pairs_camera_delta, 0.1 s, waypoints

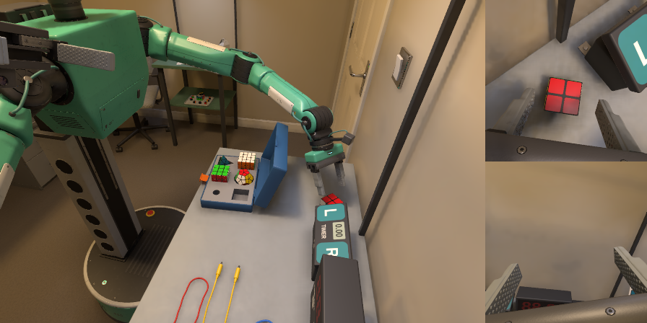R -181 -104 265, 95 23 -20, -26 27 -93, 110. L 270 76 814, 26 95 15, -87 30 -39, 72. Base. Camera 660, -1 -79 -61

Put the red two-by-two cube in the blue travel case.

R: position x=+0 y=+0 z=+0 rotation rx=-0.1 ry=+0.0 rz=-0.1 | L: position x=-1 y=+3 z=+3 rotation rx=+0.1 ry=+0.1 rz=-0.1 | base forward=+0 left=+0 turn_left=+0.0
